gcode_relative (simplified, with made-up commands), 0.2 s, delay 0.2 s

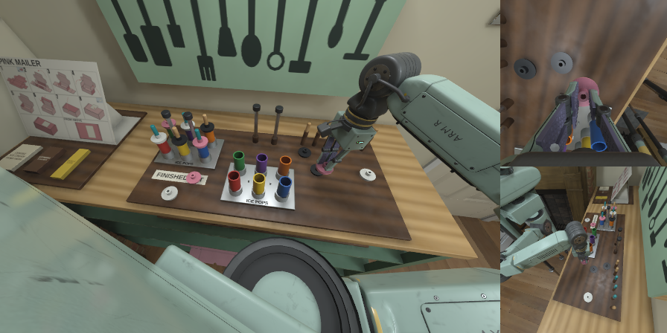R 606 -36 133, -4 7 -100, -82 -58 0, 15. Base. Head 26 52. Camera 224 33 514, 55 27 -79, 44 -90 0

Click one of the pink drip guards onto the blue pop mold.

G91 G1 X-32.3 Y25.0 Z12.4 A2.3 B1.7 C0.0 S0.3
